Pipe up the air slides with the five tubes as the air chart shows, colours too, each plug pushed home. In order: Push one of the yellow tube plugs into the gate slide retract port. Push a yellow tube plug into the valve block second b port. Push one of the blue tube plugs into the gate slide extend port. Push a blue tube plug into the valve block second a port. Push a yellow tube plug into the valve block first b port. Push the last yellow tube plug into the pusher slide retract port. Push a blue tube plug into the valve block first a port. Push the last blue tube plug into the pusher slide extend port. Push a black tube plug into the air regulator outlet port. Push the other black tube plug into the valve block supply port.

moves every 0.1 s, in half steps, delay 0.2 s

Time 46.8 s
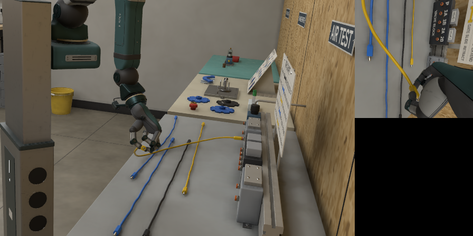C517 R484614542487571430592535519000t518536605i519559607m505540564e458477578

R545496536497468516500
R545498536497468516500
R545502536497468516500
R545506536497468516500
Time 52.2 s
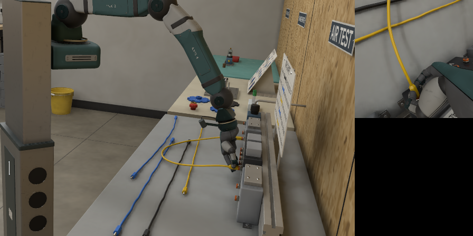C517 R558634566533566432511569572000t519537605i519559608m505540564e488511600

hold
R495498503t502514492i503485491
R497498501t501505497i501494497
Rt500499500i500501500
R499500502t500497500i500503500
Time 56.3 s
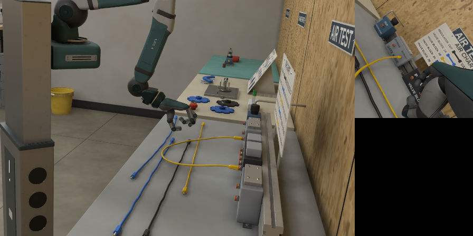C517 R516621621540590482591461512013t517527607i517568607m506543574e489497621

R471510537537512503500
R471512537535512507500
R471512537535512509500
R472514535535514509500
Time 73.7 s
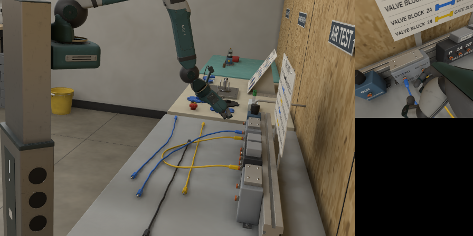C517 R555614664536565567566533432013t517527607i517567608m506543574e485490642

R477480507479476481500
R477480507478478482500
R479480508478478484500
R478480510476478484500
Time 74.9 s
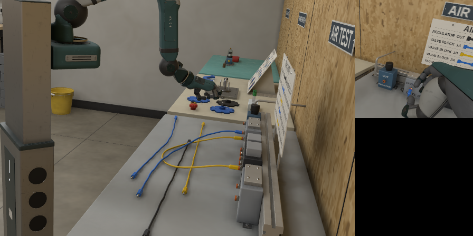C517 R540602667534583544593475474013t517527607i517567608m506543574e479480645

hold
hold
R490492505489492494500
R481484506476482490500
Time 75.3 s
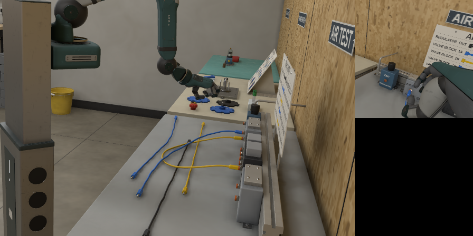C517 R539601667534584542594473478013t517527607i517567608m506543574e479479645

R475480507472480489500
R474480508472480489500
R476482509472478489500
R476482509472478489500
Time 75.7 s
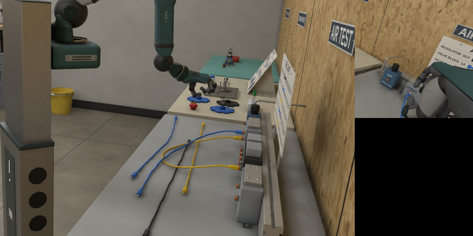C517 R535598668536588532593464495013t517527607i517567608m506543574e476476646

R474480508472480489500
R475480507471480491500
R477482507471478493500
R476482509471478493500
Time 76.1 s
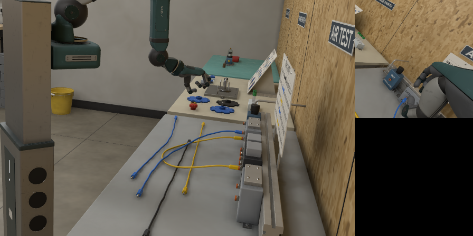C517 R530594669539590518589457518013t517527607i517567608m506543574e473472647

R476482509471478493500
R476482509471478493500
R474482508470478495500
R475482507472478495500
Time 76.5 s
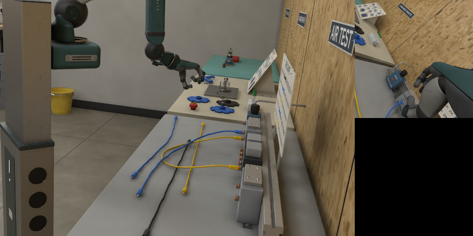C517 R525590670543590504581459541013t517527607i517567608m506543574e468467648

R477482507472478497500
R479484508472478497500
R477484507472478497500
R477482507471478499500
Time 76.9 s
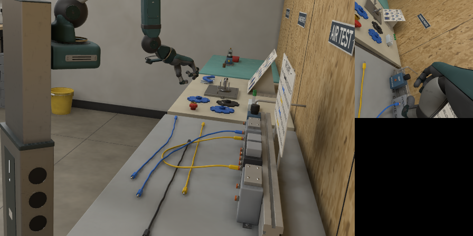C517 R520586671546588492571468562013t517527607i517567608m506543574e462461648

R477482507470476501500
R477484507472476501500
R477484505472476501500
R479484506474476502500
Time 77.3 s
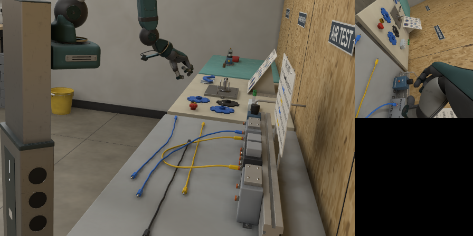C517 R515582672549585481559483579013t517527607i517567608m506543574e455456648

R484486505479480501500
R488490505485486501500
R493496502491492501500
hold
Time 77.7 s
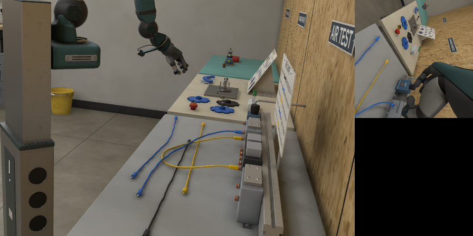C517 R511579673553581474545499589013t517527607i517567608m506543574e448451647

hold
hold
B504500497
B514500487
B528500477
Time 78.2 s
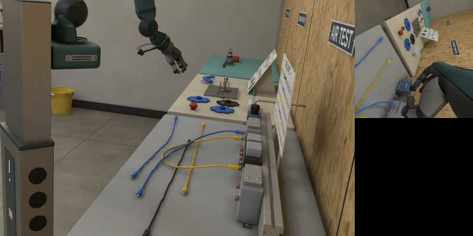C517 R510579673553581474543501590013t517527607i517567608m506543574e446450646

B541499472
B551499465
B557499458
B559499455
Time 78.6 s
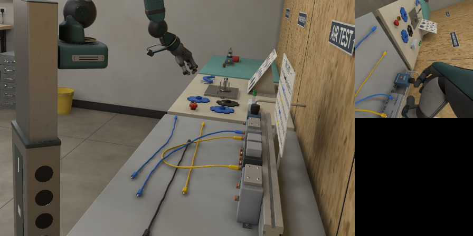C517 R524578668550581469551501586013t517527607i517567608m506543574e458450648

R503500497 B557499454
B551500458
B541501466
B529501475
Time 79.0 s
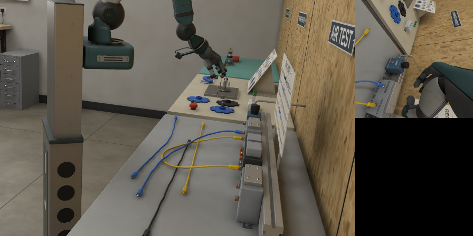C517 R552579661545581462564501577013t517527607i517567608m506543574e483450650

R494496500 B514502486
B502502492
B496502485
B493502472
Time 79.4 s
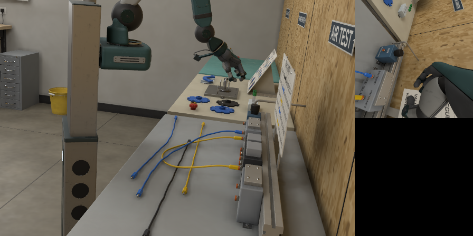C517 R566579656542581458569501572013t517527607i517567608m506543574e497450650

R503502499 B491502460
B489502450
B486502442
R498498499 B484503435
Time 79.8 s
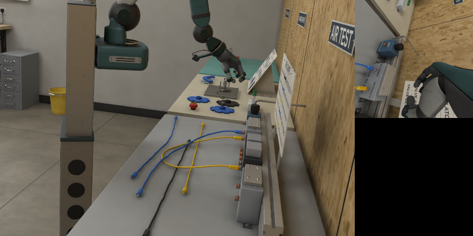C517 R564579646539581456574501567013t517527607i517567608m506543574e495450646

R499498497 B483503430
B483503427
B482503426
B482503424
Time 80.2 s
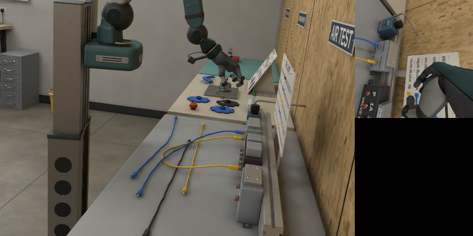C517 R556578620529581449586501551013t517527607i517567608m506543574e488450633

R498500499 B482503426
B484503431
B485503437
B487502443
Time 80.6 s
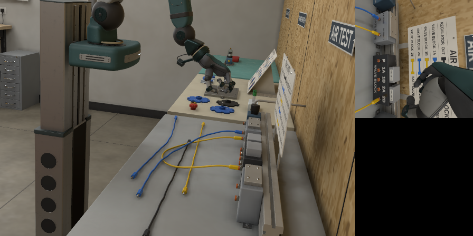C517 R540578592517581443595501530013t517527607i517567608m506543574e478450621

R500500500 B489502452
B491502461
R502500501 B493502471
B497502483
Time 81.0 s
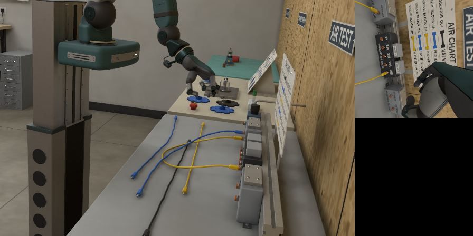C517 R524578574506581441599501513013t517527607i517567608m506543574e468450613

R501500503
hold
hold
hold
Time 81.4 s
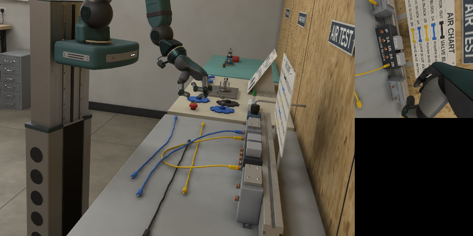C517 R519578570504581441600501508013t517527607i517567608m506543574e465450612

hold
hold
hold
hold
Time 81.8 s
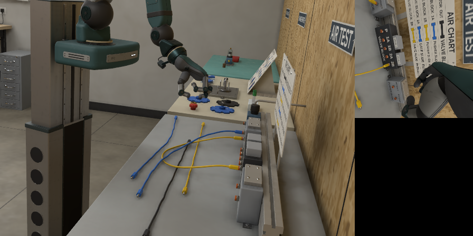C517 R519578569503581441600501507013t517527607i517567608m506543574e465450611

R492510491500502500500 B500500500
R487522481500506500500
R480534470500510500500
R472542462500512500500
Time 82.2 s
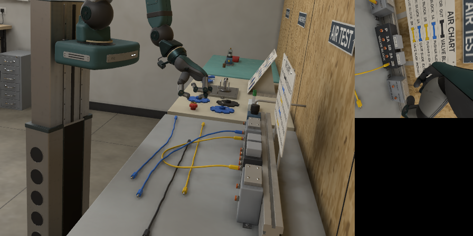C517 R519579568503581441600501506013t517527607i517567608m506543574e465451610

R465554453500516500500
R460562443500518500500
R457566440500518500500
R457566440500518500500
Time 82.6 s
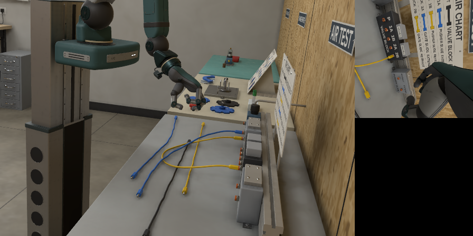C517 R513588561498581441600501497013t517527607i517567608m506543574e470457601

R454566441500518500500
R454566441500518500500
R455566439500518500500
R455566439500518500500
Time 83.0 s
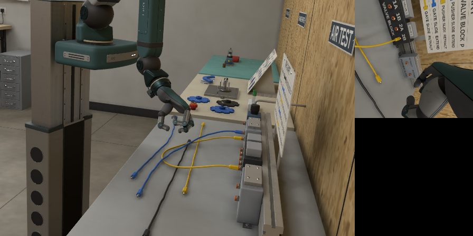C517 R504603548490581443599501484013t517527607i517567608m506543574e474470587

R456566442498516499500
R456566442498516499500
R457568444500516500500
R462570450500514500500
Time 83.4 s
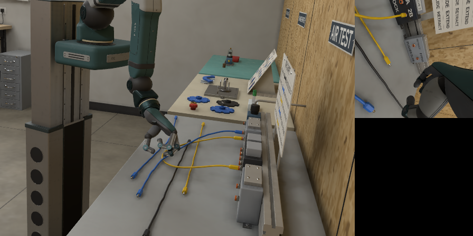C517 R494618535482581445596501471013t517527607i517567608m506543574e472484574

R472562464499510502500
R484550478
R492528491500502500500
hold
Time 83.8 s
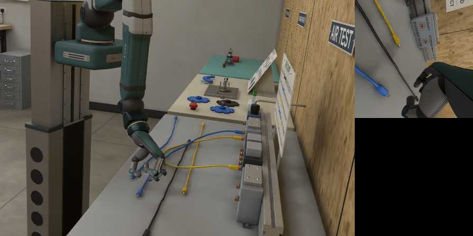C517 R486632525477581447592501461013t517527607i517567608m506543574e469499564

R500500500
hold
R499502504
R496510520497496501500
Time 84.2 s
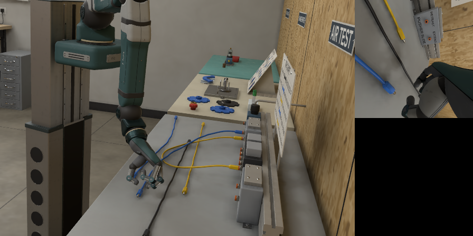C517 R485636524476581447592501460013t517527607i517567608m506543574e469502563

R492524537495494503500
R493540540496494501500
R495548530497496501500
R497542516
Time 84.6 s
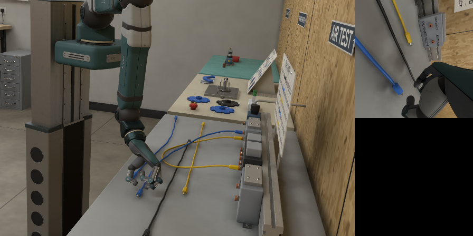C517 R484639529477580444593501463013t517527607i517567608m506543574e470505563

R498528506
hold
R499506502
hold
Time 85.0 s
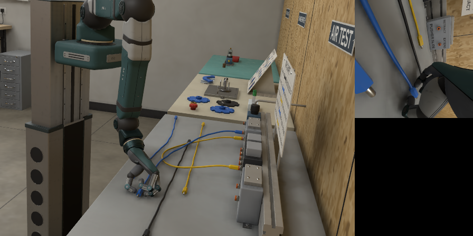C517 R484646532478579443593501464013t517527606i517567607m506543574e471514562

hold
R499506502t501504500i501496501
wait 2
Rt500503500i500495500
hold
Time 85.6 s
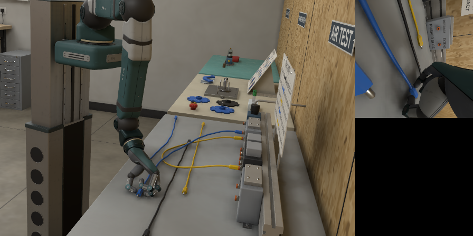C517 R484646532478579443593500464010t517529606i518565607m506543574e472514562

Rt500498500i500495500
Rt500496501i500496501
Ri500496501
Rt500498500i500496501
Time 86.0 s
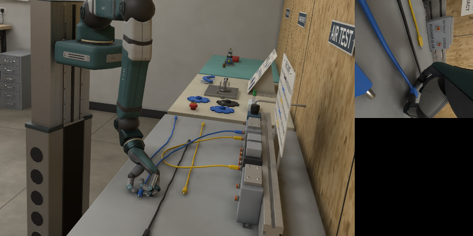C517 R484646532478579443593500464006t517531606i518562607m506543574e472514562

Ri500496501
Ri500496501
Ri500496501
Ri500496501
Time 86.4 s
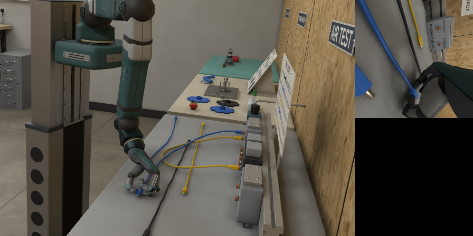C517 R484646532478579443593500464007t517528606i518558607m506543574e472514562

Ri500496501
Ri500498501
Rt501509497i501494496m500500499
Rt502518493i503486491m500500497
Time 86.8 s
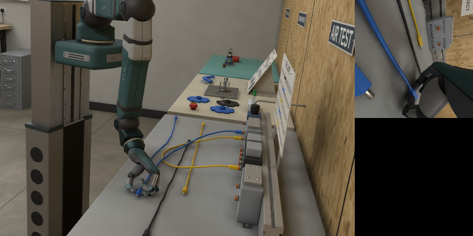C517 R484646532478579443593500464006t517528606i519555607m506543574e472514562

Rt503523489i505481486
Rm500500497
Rt503522487i505478484m500500497
Rm500500497
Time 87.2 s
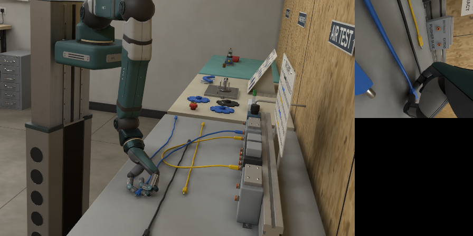C517 R484646532478579443593501464003t517532606i519556607m506543571e472514562

Rm500500497
hold
Rt503521486m499497496
hold
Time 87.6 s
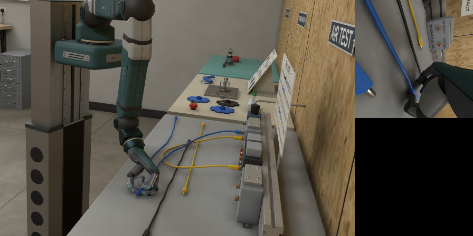C517 R484646532478579444593501464002t517533607i519556608m506543567e472514562

hold
hold
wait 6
R501500498
R500490500499498502500
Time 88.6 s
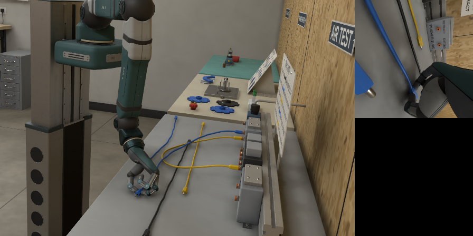C517 R484646532478579444593501464000t517533607i519556608m506540564e472514562

R504468501499496504500
R508446507499494504500
R517428518499486510500
R529420528501478517500
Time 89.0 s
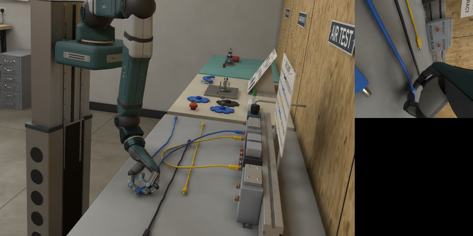C517 R484643532478579443594502466000t519533607i519556609m506540564e472510563

R536424533500472519500
R537436535500470521500
R539450536500470521500
R539460536498468518500
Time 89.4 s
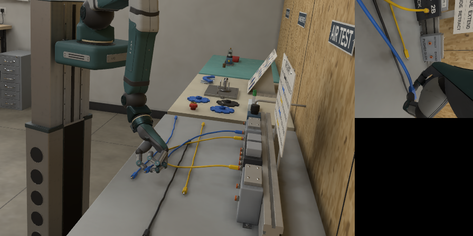C517 R490627537478577439597512480000t520533607i519556609m506540564e474492570

R539466536498468518500
R539472536498468518500
R539478536498468518500
R539484536498470518500
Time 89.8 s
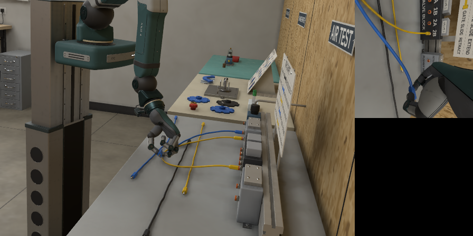C517 R498617545482573434596526503000t520533608i519556609m506540564e477481579

R538488538498468518500
R538490538497468516500
R538494538497468516500
R539496536497468516500
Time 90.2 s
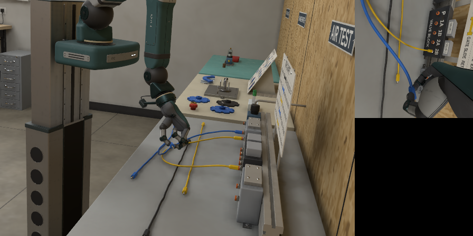C517 R506613552489569429588540525000t520533608i519556609m506540564e480476587

R537500535497468516500
R537502535497468516500
R538506538497468516500
R538508538497466516500
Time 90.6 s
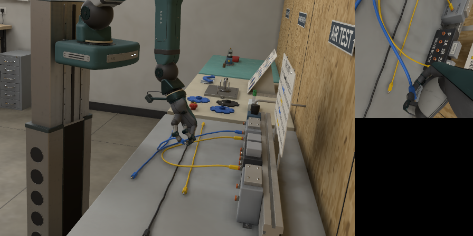C517 R515612559499566425575550544000t520533608i519556609m506540564e484474593

R539512536497466516500
R539514536497468516500
R538516538498468514500
R538520538496466513500
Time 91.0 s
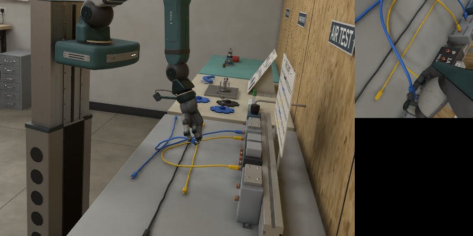C517 R523614567510565424555560558000t520533608i519556609m506540564e489475599

R538528538496466513500
R541534534498466514500
R548546534498468514500
R551554531496470511500
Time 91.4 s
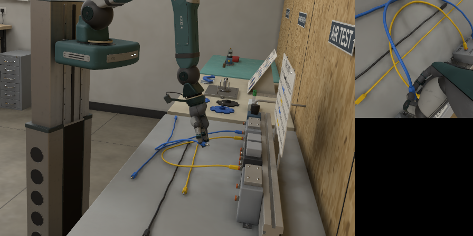C517 R532618574522564426532566567000t520533608i519556609m506540564e494479603

R546554521498478508500
R537546510499488504500
R522526505499494502500
R507508504
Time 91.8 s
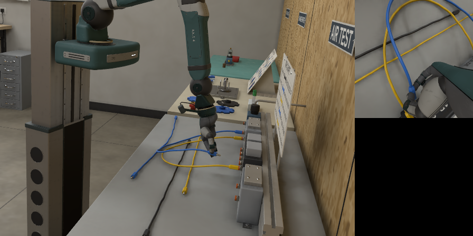C517 R542629580531565431511570571000t520533608i519556609m506540564e502490606

hold
hold
R506502500495492496500
R511504499492484493500
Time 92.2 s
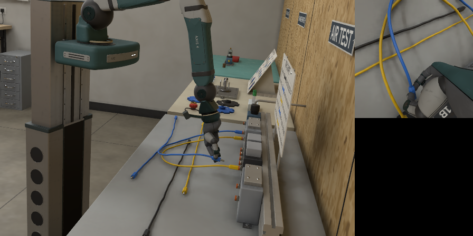C517 R545633581532565431509570571000t520533608i519556609m506540564e504493607

R515506501488480492500
R521504500488480492500
R528504497490484492500
R535504495494488494500
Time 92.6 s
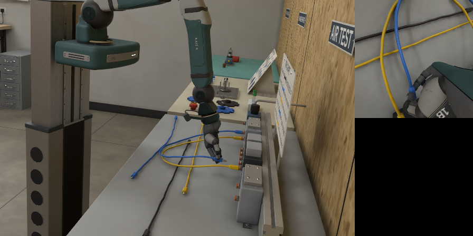C517 R547633581542560432505574568000t520533608i519556609m506540564e504495607

R528502497
R520500498498496499500
R513500500500498500500
R513500500
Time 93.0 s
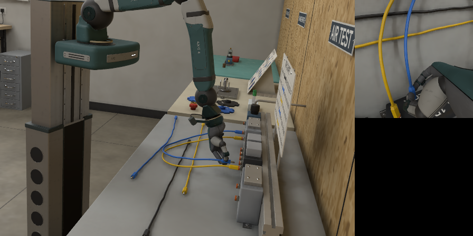C517 R554634580550555433502577564000t520533607i519556609m505540564e505498607

R511500497
R511498497
hold
hold
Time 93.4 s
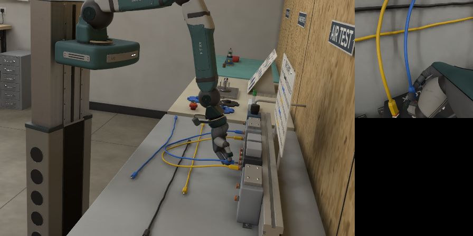C517 R557634580551555433501577564000t520533607i519556609m506540564e506499607

hold
R507498498
R512498495
R516496495
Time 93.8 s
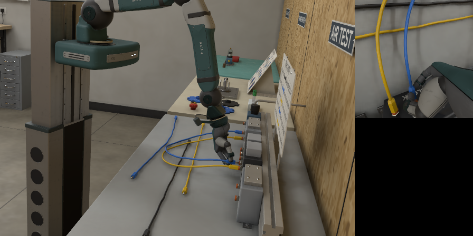C517 R558634579550555433501577564000t520533607i519556609m506540564e506499608

R521496494
R523496493
R526496492
R525496493
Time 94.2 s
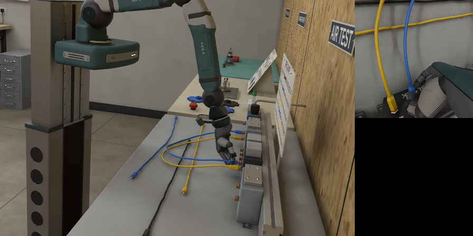C517 R560634579550555433501577564000t521533607i519556609m506540564e506499608

hold
hold
hold
R506498496
R498498499
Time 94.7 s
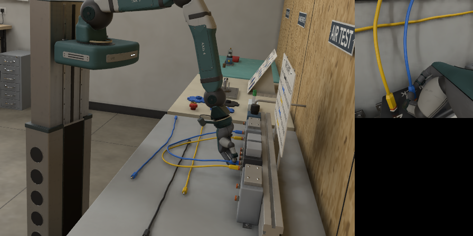C517 R561634579550555433501577564000t521533607i519556609m506540564e506500608

R494498500
R494498500
R494498500
hold
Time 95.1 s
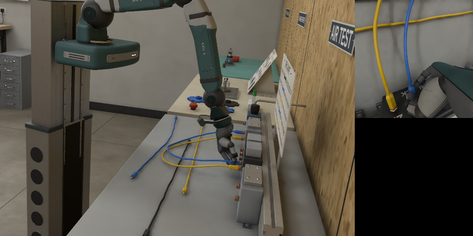C517 R561634579551554433501577564000t521533607i519556609m506540564e506500608

hold
R496500499t500511493i503487492
Rt501500500i500499500
R498498499t500498500i500502500
Rt500495501i500504500
